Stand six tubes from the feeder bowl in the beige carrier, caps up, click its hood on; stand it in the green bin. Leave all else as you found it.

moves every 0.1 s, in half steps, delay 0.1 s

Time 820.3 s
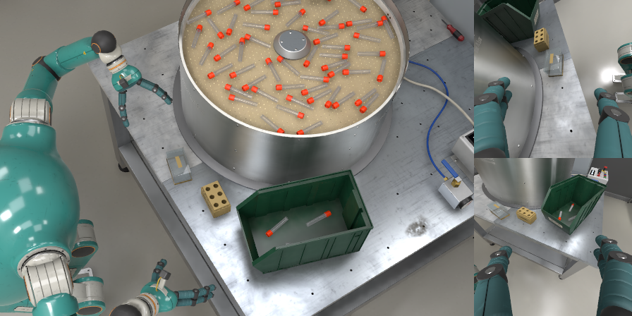C560 R483900387554556562581484444126t500425646i512574647m488574647e426927313 L448920526551566446414540468126t500575645i512426647m488426647e366933570

hold
R500496500 L500496500
R500486500e499488499 L500486500e499488501
R500474500e496474499 L500474500e497474500
R499464499e496464499 L500466500e497464500
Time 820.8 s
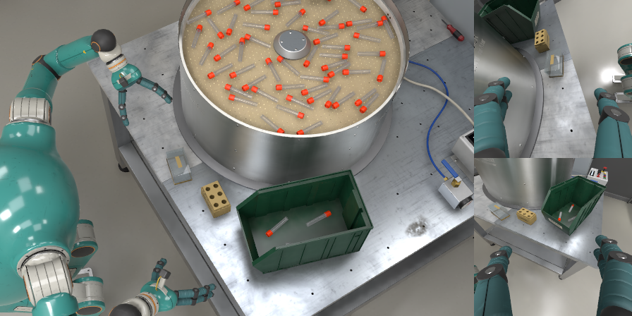C560 R483897387554556563581484444126t500425646i512574647m488574647e426924313 L448917526552566446414540468126t500575645i512426647m488426647e366930570

R499456499e499456499 L500456500e499456501
R500448500500500500500e501448496 L500446500501500499500e502448504
R499444501e501446496 L500444500e502448504
R499448501e500448497 L500448500e500450503
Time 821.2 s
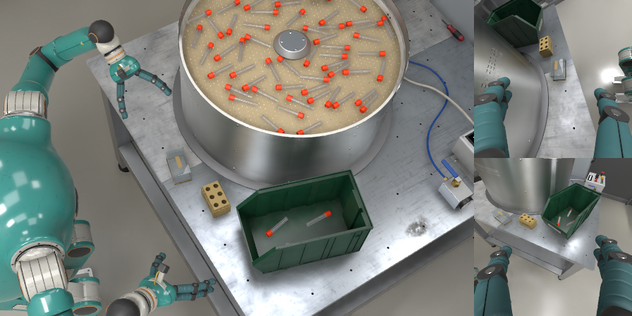C560 R482886387554556563581484444126t500425646i512574647m488574647e427913312 L448905526552566446415541468126t500575645i512426647m488426647e366919571

R500454500500500497500e497454497 L500454500e497454500
R501456499e496458499 L500456500e497456500
R500456500e497456500 L500456500e497456500
R500456500e496454499 L500456500e496454499
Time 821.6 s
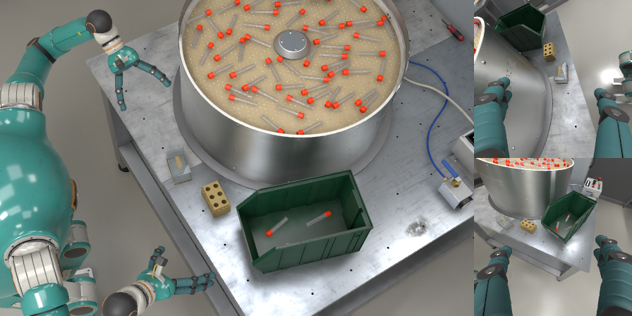C560 R482876387555555563581483444126t500425646i512574647m488574647e426903312 L448895526552566446415541468126t500575645i512426647m488426647e366909571

R500456500e493454499 L500456500499500499500e494456497
R499452499e494452497 L500452500e496454499
R497454500e494452497 L500454500e496452499
R499458501e490456499 L499460499e494454497
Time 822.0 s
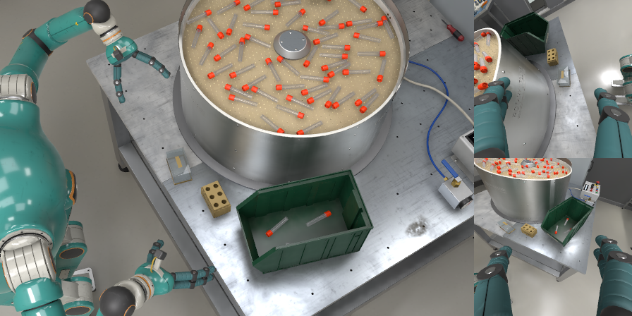C560 R482866387555556563581483444126t500425646i512574647m488574647e425892312 L448885526553566446415542468126t500575645i512426647m488426647e365899571

R500456500e490454499 L499458499501500499500e493452496
R500460500e487454499 L500458500e490452496
R500462500e484454497 L500460500e490450496
R500466500e481454497 L500468500500500503500e488452495
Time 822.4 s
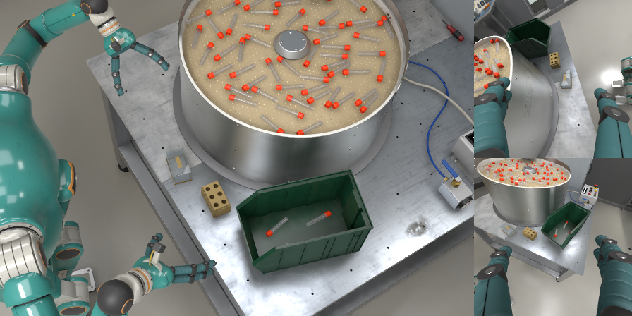C560 R482857387555555563581483444126t500425646i512574647m488574647e422882311 L448876526553565446415542468126t500575645i512426647m488426647e363888570

R501476501e477460498 L500478500e485456492
R503492500500500503500e480472498 L501492501500500503500e484468494
R503504500e490488496 L500504500e490486499
L500504500499500501500e497498503
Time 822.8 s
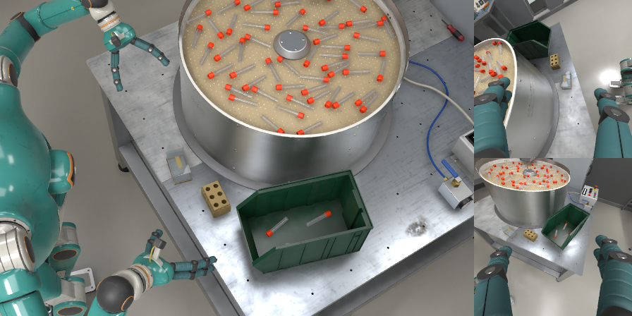C560 R482854387554556563582484444126t500425646i512574647m488574647e419876311 L448874526551566446414540468126t500575645i512426647m488426647e361882569

R500498500
hold
hold
L504494498499492504500t500494500i500506500m500506500
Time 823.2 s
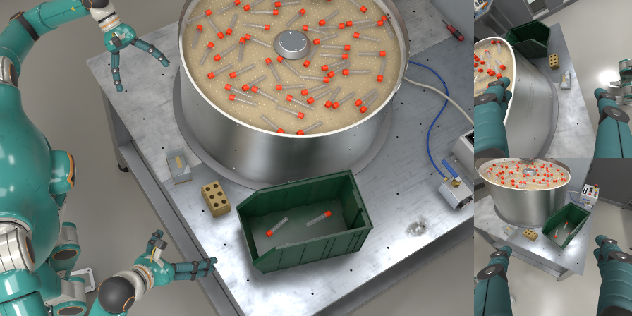C560 R483855387554556563581484444126t500425646i512574647m488574647e419876311 L448874526551566446414540468126t500575645i512426647m488426647e361881569

L513490495496482510500t500488500i500512500m500512500
R501498501 L521484492492470517500t500488500i500512500m500512500
R502498504 L525480490490462526500t500490500i500511500m500511500
R502498504 L528478487489458527500t500493500i500511500m500511500
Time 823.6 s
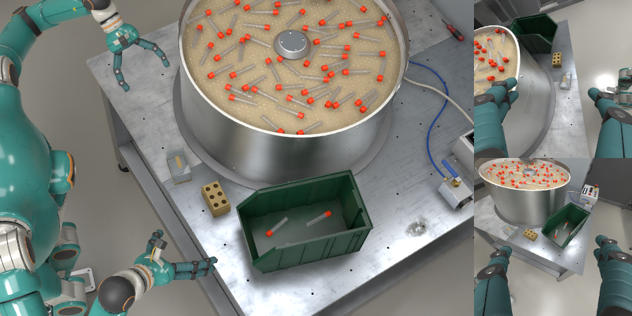C560 R483854388554556563581484444126t500425646i512574647m488574647e419876311 L452871524552571453418527449106t500562646i512439647m488439647e365875572

R502500504 L529478489489454527500t500495500i500511500m500511500
R502500507 L529478489489454527500t500495500i500511500m500511500
R502500507 L529478489487454526500t500494500i500511500m500511500
R503500508 L528480487487452526500t500493500i500511500m500511500
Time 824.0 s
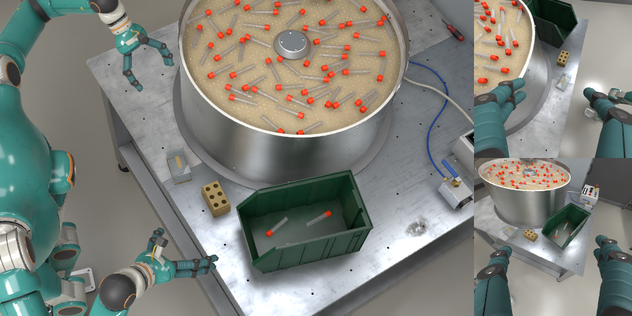C560 R483855389554556563581484444126t500425646i512574647m488574647e420875311 L459867522551578464437506423087t500556646i512452647m488452647e375863575

R503498508 L528480487487452526500t500492500i500511500m500511500
R503498508499500501500 L525482487487452526500t500491500i500512500m500512500
R505500510 L525484487486452525500t500491500i500512500m500512500
R505500510 L525484487487452523500t500491500i500512500m500512500
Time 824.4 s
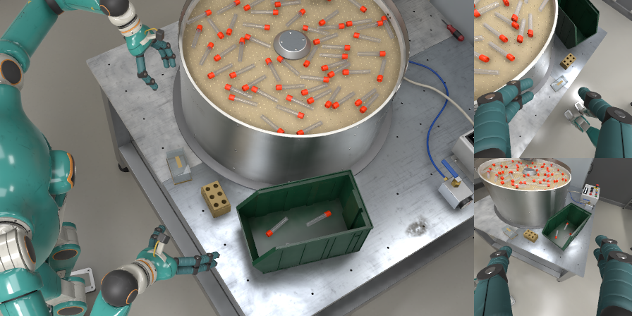C560 R484855391554557562582484444126t500425646i512574647m488574647e422873311 L464864520547584473469487406064t500546646i512465647m488465647e387854574

R503500511 L525484487488452522500t500491500i500512500m500512500
R505500513 L525486487488452522500t500489500i500513500m500513500
R505500513 L525488487488452522500t500488500i500506500m500506500
R505500513 L522488488490450520500t500488500i500506500m500506500e544470481
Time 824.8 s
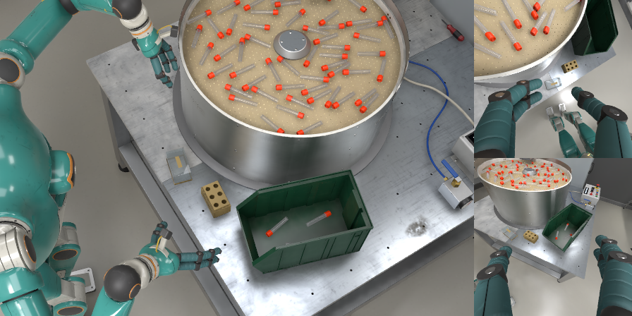C560 R485855394553557562582484444126t500425646i512574647m488574647e423872312 L470861517540590481507476403039t500534646i512478647m488478647e399849569

R505500513 L522490488488450519500t500487500e537464483
R505500513500498500500 L522492488490450518500t500496499i500505499m500505499e530460484
R505502513 L522494488490450518500t500487495i500511496m500511496e530462482
R506500514 L521492489491448516500t500497499i500502499m500502499e527460482
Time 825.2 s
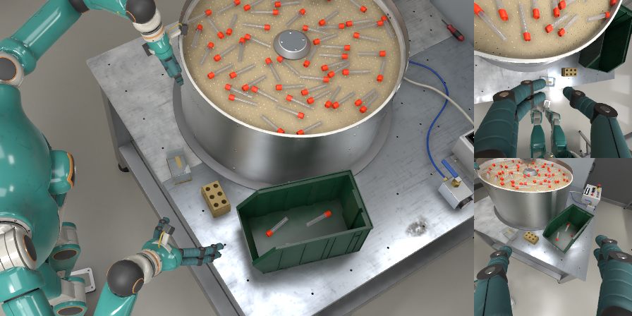C560 R486855396553557563582484445126t500425646i512574647m488574647e425871312 L474859515534593487541473413026t500524646i512482647m488482647e405843567

R506502514 L521496489491448516500t500489497i500506498m500506498e529468480
R505500513 L522498488489448515500t500502502i500494502m500494502e530474479
R505500513 L522498488491448513500t500501502e527470479
R505500513 L522500488494448513500e527476476
